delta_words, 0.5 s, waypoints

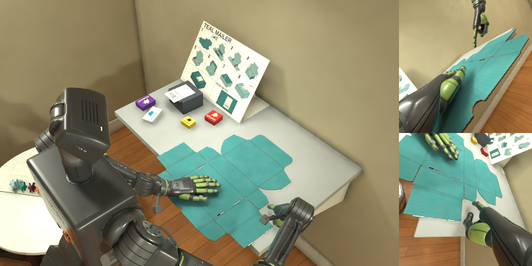R 262 1221 770, 8 98 -15, -18 17 97, 0, tips 32 83 87, 27 143 98, 5 40 64, -9 37 58, -21 38 55. L -26 1283 936, 43 90 10, -88 44 -17, 28, tips 55 -104 74, 27 -141 101, 4 -153 102, -17 -144 98, -40 -123 85. Base. Camera 2047, -1 70 71, 100 1 0

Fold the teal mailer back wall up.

R right 33 down 14 away 35 tipaway 16 ccw 14 tipright 4t501500500i500500499m500500500r500500501l501500500 L right 0 tipaway 0 close 1t501500500i500497496m500500500r500500500l500500500 B500500500
